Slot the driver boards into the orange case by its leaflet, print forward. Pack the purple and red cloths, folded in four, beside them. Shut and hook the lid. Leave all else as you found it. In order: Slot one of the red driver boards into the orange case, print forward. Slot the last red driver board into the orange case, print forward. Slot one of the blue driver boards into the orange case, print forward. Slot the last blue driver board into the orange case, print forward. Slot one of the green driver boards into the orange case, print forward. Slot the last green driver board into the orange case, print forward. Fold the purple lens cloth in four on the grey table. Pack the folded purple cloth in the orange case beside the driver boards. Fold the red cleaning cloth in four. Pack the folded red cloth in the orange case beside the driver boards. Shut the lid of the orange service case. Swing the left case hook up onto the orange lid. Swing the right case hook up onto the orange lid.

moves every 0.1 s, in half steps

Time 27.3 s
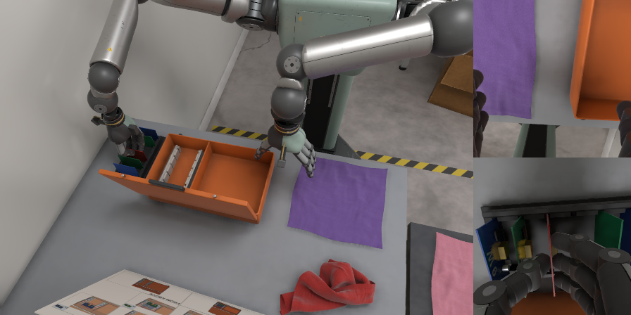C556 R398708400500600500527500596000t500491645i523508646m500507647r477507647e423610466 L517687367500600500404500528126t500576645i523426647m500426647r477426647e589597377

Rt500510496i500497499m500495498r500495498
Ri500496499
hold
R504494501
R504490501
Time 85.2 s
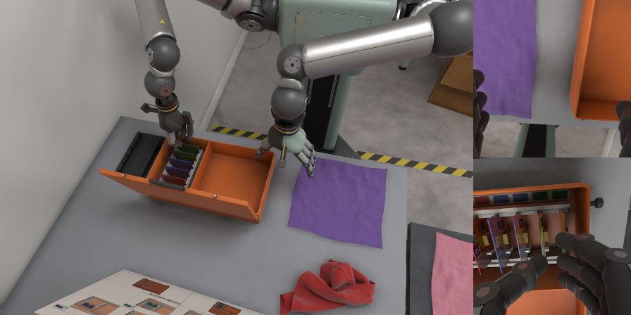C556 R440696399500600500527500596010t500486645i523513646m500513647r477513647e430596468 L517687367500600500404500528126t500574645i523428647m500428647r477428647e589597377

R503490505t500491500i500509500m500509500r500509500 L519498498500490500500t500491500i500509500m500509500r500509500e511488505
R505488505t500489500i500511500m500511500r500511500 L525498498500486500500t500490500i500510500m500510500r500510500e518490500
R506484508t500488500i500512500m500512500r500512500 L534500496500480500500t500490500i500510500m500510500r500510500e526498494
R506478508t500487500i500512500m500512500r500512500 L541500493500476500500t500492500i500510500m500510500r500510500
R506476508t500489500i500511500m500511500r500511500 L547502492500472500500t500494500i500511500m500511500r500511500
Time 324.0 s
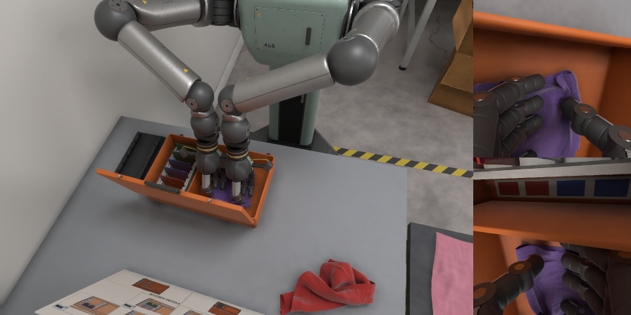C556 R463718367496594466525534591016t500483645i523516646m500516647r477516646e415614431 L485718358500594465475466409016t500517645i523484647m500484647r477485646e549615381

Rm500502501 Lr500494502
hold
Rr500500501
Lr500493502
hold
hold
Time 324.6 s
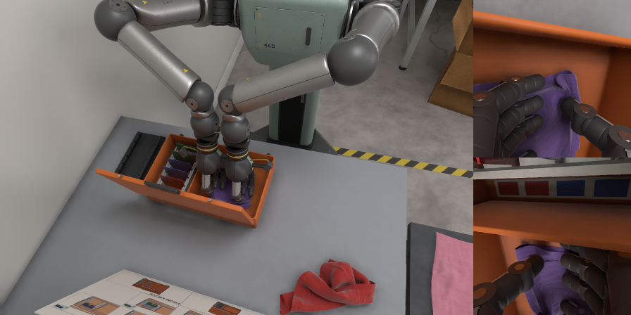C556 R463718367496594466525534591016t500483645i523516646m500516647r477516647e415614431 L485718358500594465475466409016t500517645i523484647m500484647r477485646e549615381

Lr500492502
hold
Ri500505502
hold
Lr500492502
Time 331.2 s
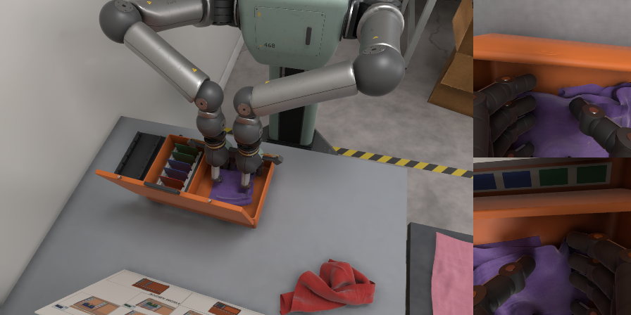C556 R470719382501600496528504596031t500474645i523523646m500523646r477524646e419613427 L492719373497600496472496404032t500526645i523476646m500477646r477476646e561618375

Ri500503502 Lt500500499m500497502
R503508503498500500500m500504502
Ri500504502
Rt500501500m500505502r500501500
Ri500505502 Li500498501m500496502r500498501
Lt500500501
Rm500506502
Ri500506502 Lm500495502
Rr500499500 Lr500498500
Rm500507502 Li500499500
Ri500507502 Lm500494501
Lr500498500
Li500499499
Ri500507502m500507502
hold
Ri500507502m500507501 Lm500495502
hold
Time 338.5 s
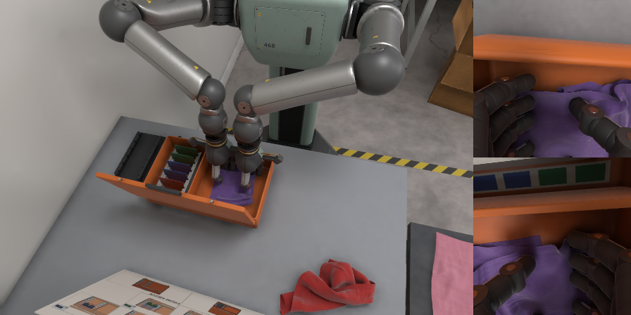C556 R470718381499600492528509596032t500474645i523524646m500524646r477524647e419612427 L492719373497600494472494404033t500526645i523475647m500476647r477476647e561618375

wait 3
Ri500503501
Rm500504502
Li500499500m500497501
hold
Rr500502500
Lr500499500
hold
Ri500503501
Ri500504501
hold
Rm500504502
hold
hold
Lr500498500
Rm500505502
hold
Lm500496502
Li500500499
Li500501500
Rr500501501 Li500500501
Li500499501
Ri500504502
hold
R501510504504500499500 L501506502502502499500
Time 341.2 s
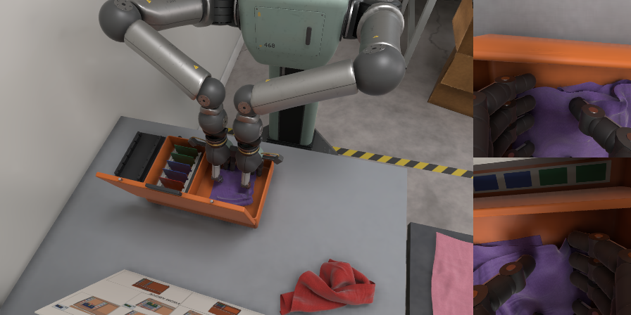C556 R470718381499600491528509596033t500474645i523524647m500524647r477525647e419612428 L492719373497600494472493404033t500526645i523475647m500476646r477475646e561618375

R501510504515500497500 L501506502510502494500m500495502
R501508502515500497500i500505501r500501500 L503504503512500494500
Ri500505501 L503504503r500500501
hold
Rt500499500r500499499 Li500500499r500501500
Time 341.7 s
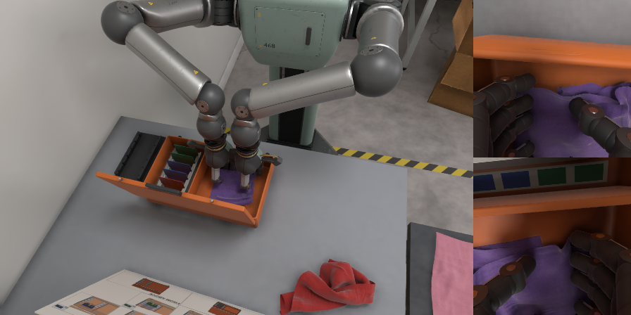C556 R470719381500600499529501596033t500474645i523527647m500525647r477526647e421613426 L492719374500600500472500404035t500526645i523475647m500474648r477474647e560618375

Ri500502500m500504501 Lt500500499m500498500
Rr500499500
Ri500501500
Rt500499500 Lm500499500
Ri500499500 Lt500501500
Rm500504500 Lt500498500i500501500m500502499r500502499
Lt500494499i500502500m500504499r500504499
Ri500498499 Lt500491498i500504499m500506499r500505499
Rm500502501
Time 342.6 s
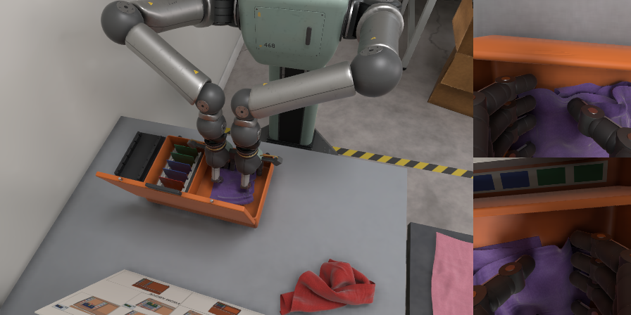C556 R470719381500600499529501596035t500474645i523526647m500527647r477524647e421613426 L492719374500600500472500404029t500523644i523477646m500477646r477478646e560618375

Lt500496500
Ri500499500m500501501 Lt500499500i500501500r500501500
Lt500501501i500501501
Rm500500501r500499500 Li500500501
R501502502t500504499m500498499r500497499 L502500500t500503502i500499501m500498501r500498501
Rt500508498i500497499m500495499r500495499 Lt500504502
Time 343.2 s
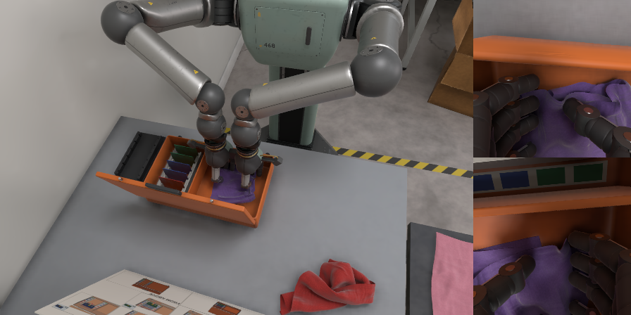C556 R470719382500600499529501596033t500475644i523525646m500525646r477523646e421613426 L492719374500600500472500404023t500520643i523479646m500479646r477479646e560619375

Rt500512496i500494498m500493498r500493498
Rt500511497i500494499m500494499 L502500500t500502501m500499500
R500500500t500509498i500495499m500495499r500495499 L500500498t500497500i500502500m500502500r500502500
Rt500506499i500496500m500496500r500496500 Lt500492498i500505499m500505499r500505499
R500498498t500505500i500496500m500496500r500496500 L501500496t500489496i500507498m500507498r500507498
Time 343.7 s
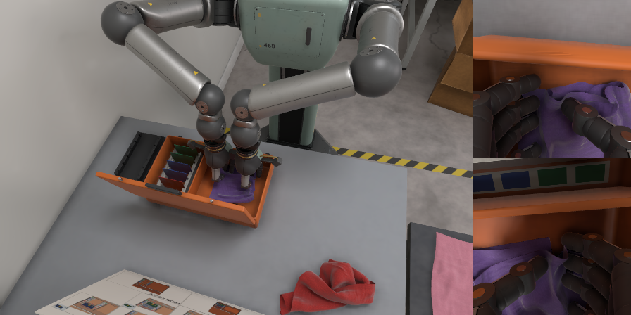C556 R470719381500600499529501596012t500488641i523517645m500518645r477515645e421613426 L492719373500600500472500404018t500517643i523481646m500481646r477481646e560618375

R501498496t500504500i500496500m500496500r500496500 L501500496i500507498m500506498r500506498
R501498496t500504499i500496499m500496499r500496499 L500500498t500493498i500505499m500505499r500505499
R499500496t500504499i500496499m500496499r500496499 L500500498
Rt500504499m500496499r500496499 L500498498t500497500i500503500m500503500r500503500
R500498498i500497500m500496500r500497500 L499498498t500497500i500503500m500503500r500503500
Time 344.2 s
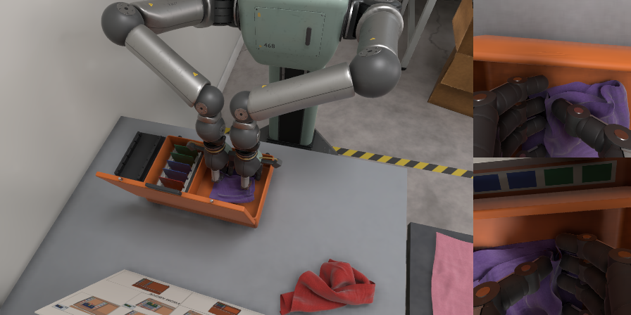C556 R469719380500600499529501596004t500492641i523512644m500513645r477510644e421613426 L491719372500600500471500404004t500508641i523488645m500487645r477488645e560619375

R501498496 L499498496t500497500m500503500
R501498496t500503500i500498500m500497500r500498500 L501500496t500496500i500503500m500504500r500503500
R500500498i500498500m500497500r500497500 L501500496t500496499m500504499r500503500
R499500498i500498500 Lt500496499i500503500m500505499
R499500496t500504499i500497500m500496499r500497500 L500500498t500496499m500506499r500503500
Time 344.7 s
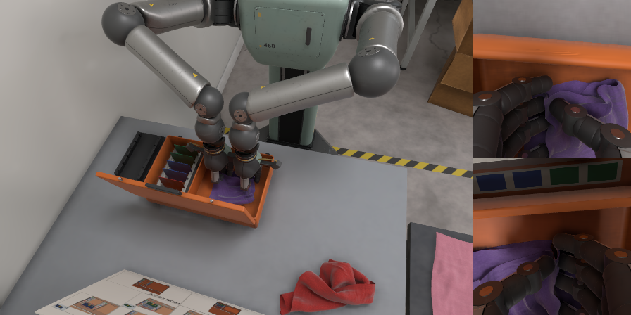C556 R469719379500600499529501596001t500493641i523510645m500512646r477508645e421613425 L491719371500600500472500404001t500506641i523491645m500488646r477491645e559619375

Rm500495499 L501500496t500496499i500502500
R501500496i500497500r500497500 L501500496t500495498i500502499m500507498r500503499
Rt500505498r500497499 Lr500503499
Rm500494498r500497499 Lt500494498i500502500
Ri500498499r500497499
hold
Li500501500m500508498
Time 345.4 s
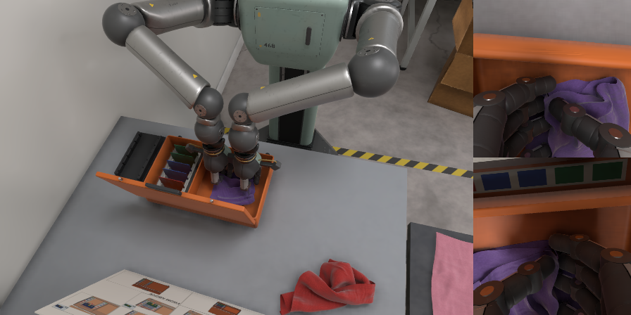C556 R469719378500600499529501596000t500494642i523506644m500512646r477506645e422613425 L491719370500600500471500404000t500506642i523495644m500488647r477494645e559619376

Ri500499500 Lr500502500
hold
Lt500494497
L502502499i500501499m500509497r500503499
Rr500497499 Lt500493497i500501500
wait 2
L502502500e492490506
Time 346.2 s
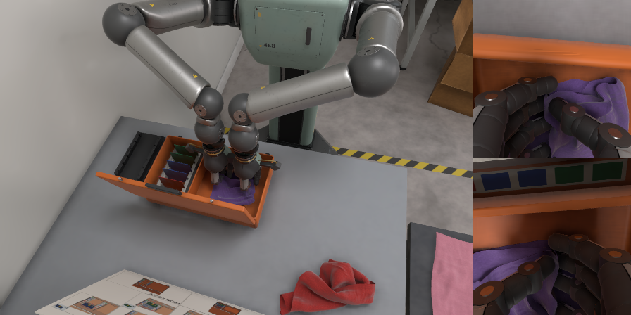C556 R469719378500600499529501596000t500494642i523506644m500512646r477506645e422613425 L491719370500600500471500404000t500506642i523496644m500488647r477495645e559619376

Li500501500e489472514
R500500502 Le485462519
Le482460523
R500498502 L504500501e485468521
R502494500 L504494501e493480513
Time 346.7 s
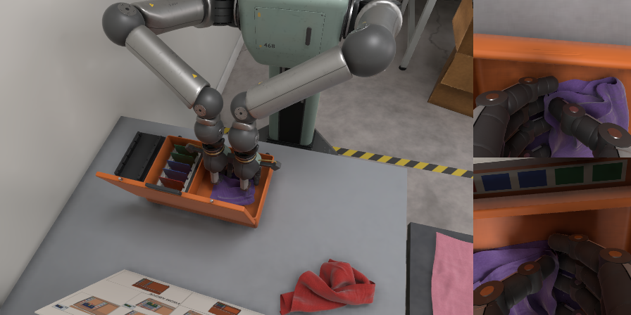C556 R469719378500600499528501596000t500494642i523506644m500512646r477506645e422613425 L491719370500600500471500404000t500505642i523496644m500488647r477495645e556609381

R502486500 L502486500
R500474498 L502476499
R500466498502500500500m500493498 L500468498
R499464496t500505498 L501466496
R499464494 L499464494
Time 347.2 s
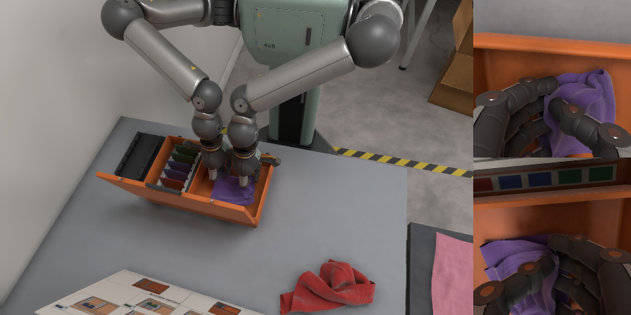C556 R468711377500600500529500596000t500494642i523506644m500512646r477505645e422610427 L490712369500600500471500404000t500505642i523497644m500488647r477495645e557605382

R498466491t500506498e509480504 L498466491
R496466489 L498466489
R497466487i500499500 L499466487
R495468485r500497499 L499468485e490480516
R494470482t500506497 L498470483e487476520
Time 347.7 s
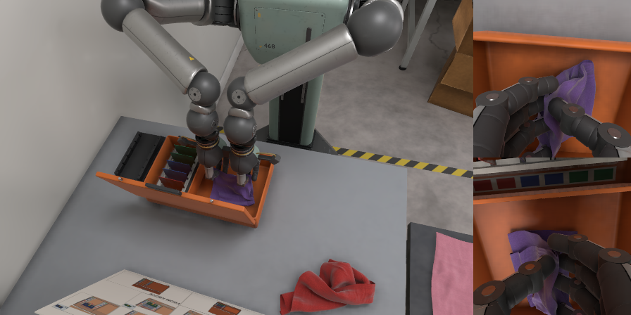C556 R467703373500600500529500596000t500494642i523505644m500512647r477505645e424605428 L489703365500600500471500404000t500505642i523497644m500488647r477495645e557600385

R495472485m500492497 L498472483e488480518
R496480489 L499482487e489486514
R497486493 L500488492
hold
hold
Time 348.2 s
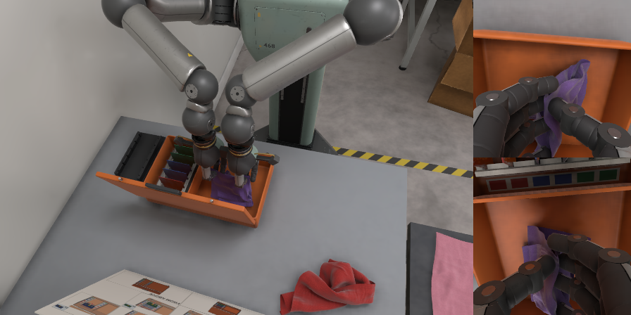C556 R466699371500600500529500596000t500494642i523505644m500512646r477505645e425603428 L489700362500600500471500404000t500505642i523497644m500488647r477495645e555596388

hold
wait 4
Le489492510
Le485484519
hold
Re510490500 Le491494510
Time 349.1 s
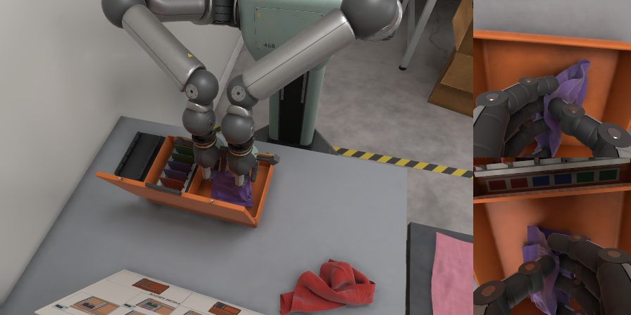C556 R466699371500600500529500596000t500494642i523505644m500512646r477505645e425603428 L489700362500600500471500404000t500505642i523497644m500488647r477495645e554594391

R502498500e516478502
Re518476502
R502494500 L504496501
R501492502 L502492500e501508494
R501486502 L501486502e503504495
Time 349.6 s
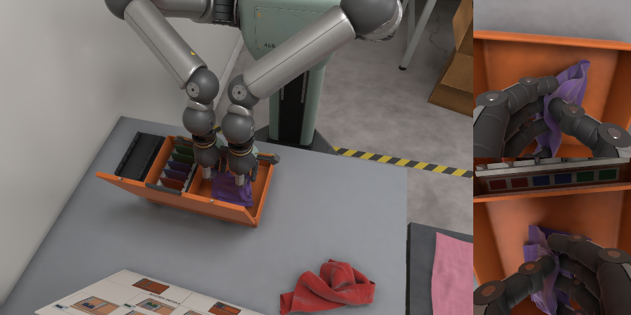C556 R466699371500600500529500596000t500494642i523505644m500512646r477505645e428599429 L489699362500600500471500404000t500505642i523497644m500488647r477495645e554593392

R501480502 L503480503e502498500
R501472502498500500500 L503472503
R501466504 L503468503
R501460504 L503462505
R503458505500500498500 L503456505500500502500
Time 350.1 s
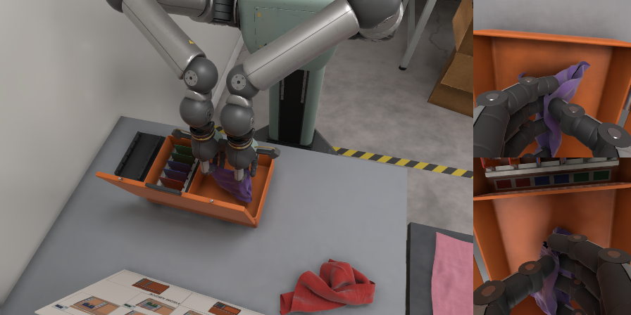C556 R466691371500600499529500596000t500494642i523505644m500512646r477505645e428595432 L489692363499600500471500404000t500505642i523497644m500488647r477495645e556590393

R503452505 L505452503
R503448505 L507448506
R514444503499500498500 L516444504501500502500
R526442502 L527442500t500493497
R540450495 L542452495
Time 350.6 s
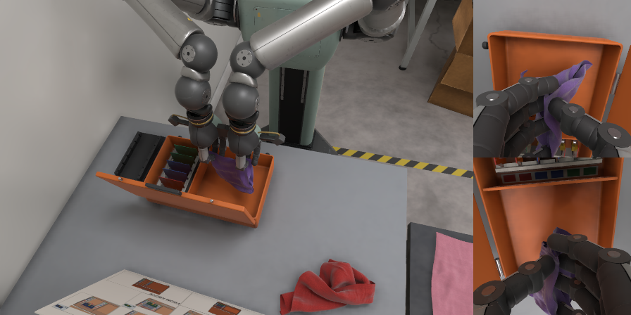C556 R469678372503600499529500596000t500494642i523505644m500512646r477505645e429590436 L491678363497600501471500404000t500505642i523497644m500488647r477495645e562583397

R551460491500500498500 L554460490501500502500m500510497
R557478486 L557478486
R555490484e544492477 L557492485
R557498483e551494475 L558498481i500501500
R562500480e552500471 L562500480r500502500e546504488
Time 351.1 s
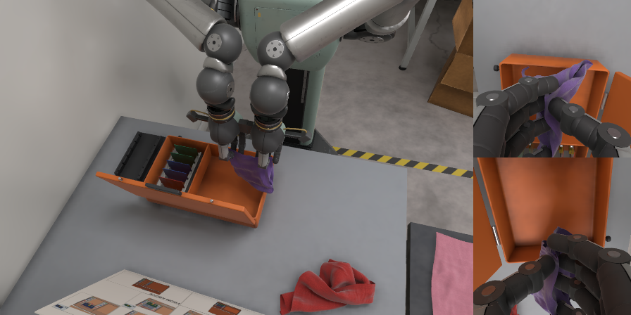C556 R483672368503600499529500596000t500494642i523505644m500512646r477505645e440586432 L506673359496600501471500404000t500505643i523497644m500488647r477495645e575579397

R567502479 L567500479e545500494
R567500477 L567500477r500503499e541494501
R567500477 L567500479t500492497
R565502478 L567500479
R560504479 L561500477
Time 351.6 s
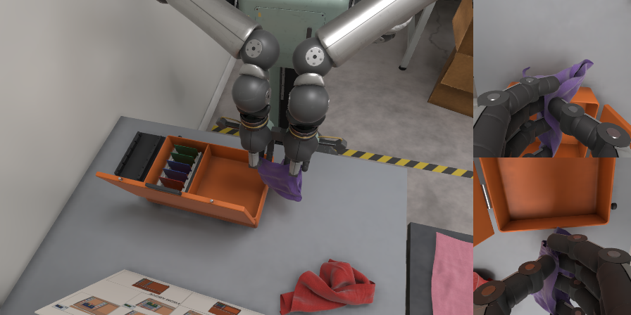C556 R501673361503600500529500596000t500494642i523505644m500512646r477505645e455588424 L524673353496600501471500404000t500505643i523497644m500488647r477496645e588578397

R554502480 L554502478t500492496m500511496
R545504482 L545504482i500501500
R539506484 L539506484r500503499e511498505
R530518484 L530516484499500498500e499496506
R524534483 L524530483e496504493
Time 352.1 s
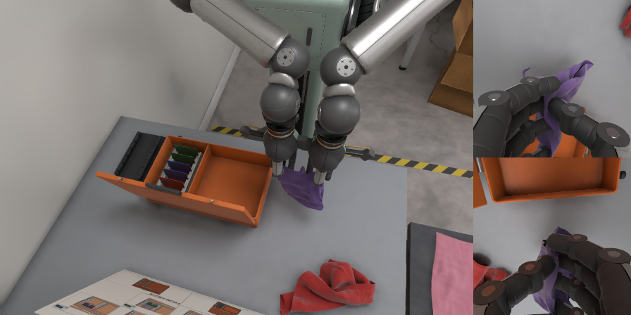C556 R514675356503600500529499596000t500494642i523505644m500512646r477505645e468592419 L536676348497600501471500404000t500505643i523498644m500488648r477496645e593578398

R521552482500500502500e532528479 L523548483e505526470
R521564482e536528480 L521562482t500492496e517548453
R518566486e527528482 L518568484e519558447
R512566491e521528482 L513566489499500498500e516560450
R506562501e510528484 L506560501e514558456
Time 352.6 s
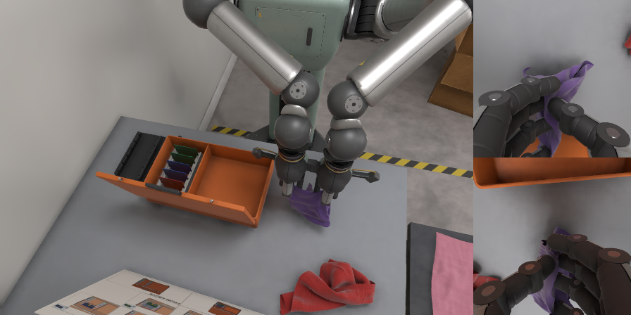C556 R519692351502600500529499596000t500494642i523505644m500512646r477505645e475599414 L541692343498600501471500404000t500505643i523498644m500488648r477496645e598589388

R503556513500500502500 L503554513e514550464
R504550526 L504552526e519550470
R510550535e485528484 L508550535499500498500e527554471
R511548542e483528486 L513548542e531558474
R512544546500500500500e488522489 L514544546e532556477
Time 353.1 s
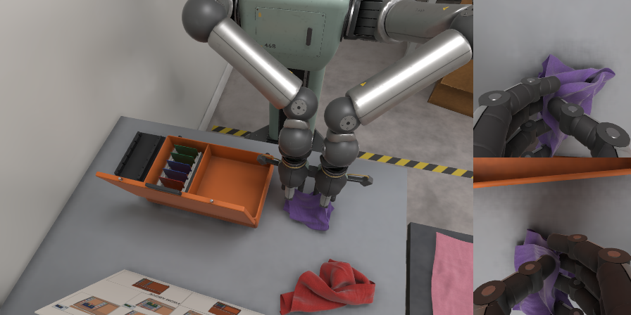C556 R521707358501600500529500596000t500494642i523505644m500512646r477505645e473605411 L543707349499600500471500404000t500505643i523498644m500488648r477497645e605603380

R511538548 L514536546e526544486
R512532546 L512530544
R512526544 L510526543
R511522542 L511524542
R510516537 L510518535
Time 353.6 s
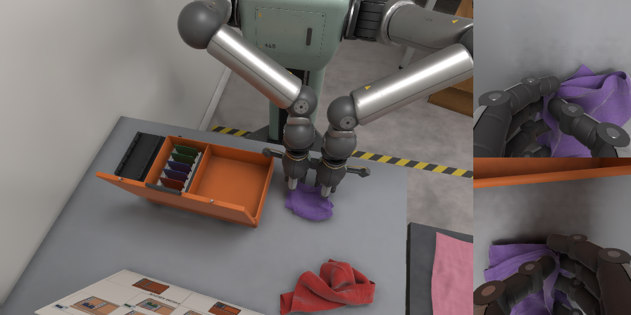C556 R524715369500600500529500596000t500494642i523505644m500512647r477505645e470608409 L547716361499600500471500404000t500505643i523498644m500488648r477497645e611611378

R508514535 L509512533
R508510528 L508508528
R505506524 L505506524
R502504517 L504504517
R502502511 L502502511
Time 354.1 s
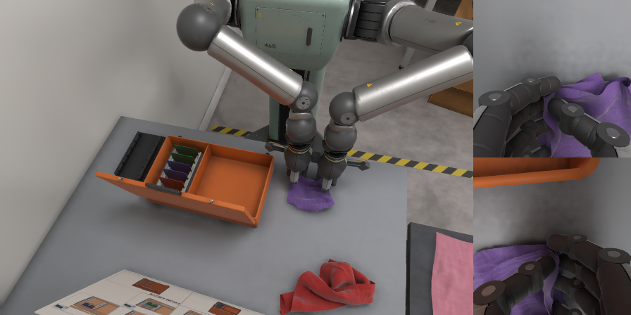C556 R526718375500600500528500596000t500494642i523505644m500512647r477505645e469609409 L549719367499600500471500404000t500505643i523498644m500488648r477497645e613612378

R501500506
hold
hold
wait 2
L499498504498500500500
R495498503 L497498503
